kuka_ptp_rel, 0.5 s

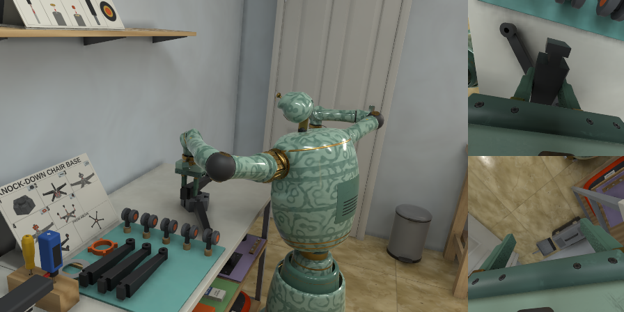R joints 60 113 -36 133 141 -105 60, 328 -428 161, 0 -1 -100, 0 100 -1, 110. L joints 58 109 -34 131 142 -109 -4, 339 434 157, -2 2 -100, 92 39 -1, 36. Torso joints 189. Base. Camera -707 1353 791, 63 -70 -32, -73 -68 7

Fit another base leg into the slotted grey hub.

R: PTP_REL {A1 0.09, A2 -0.22, A3 -0.34, A4 -0.10, A5 -0.26, A6 0.00, A7 -0.02}
L: PTP_REL {A1 14.11, A2 -34.91, A3 -1.42, A4 -2.07, A5 19.89, A6 -43.91, A7 52.23}
L: GRIP(26.4)
SET_torso({t1 0.9})
